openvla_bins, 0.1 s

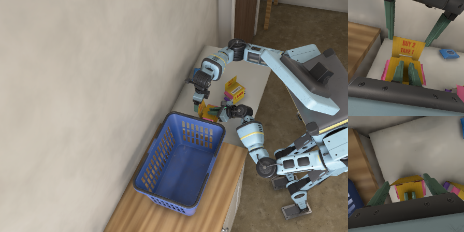R 139 -70 1795, 0 54 84, 39 -77 50, 90. L 203 -27 1807, -73 -3 68, 47 -75 46, 14. Base. Camera 1566, -12 -58 -81

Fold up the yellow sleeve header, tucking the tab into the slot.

134 129 126 130 126 130 200 128 128 128 128 128 128 33 128 128 128
